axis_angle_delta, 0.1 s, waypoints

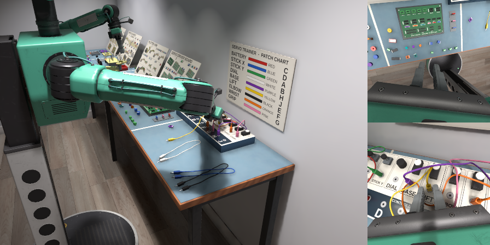R 731 -113 70, 63 31 -71, 44 -90 0, 19. L 410 396 344, 13 -21 -97, -33 -93 16, 19. Base. Camera 27 -1152 669, 40 80 -44, 90 -44 0

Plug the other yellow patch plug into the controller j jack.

right position: -6.5 -0.2 7.5; rotation: -0.35 0.88 -0.32 18.5
left position: 0.0 0.0 0.0; rotation: 0.55 -0.83 0.04 0.3
base: 0.0 0.0 0.1
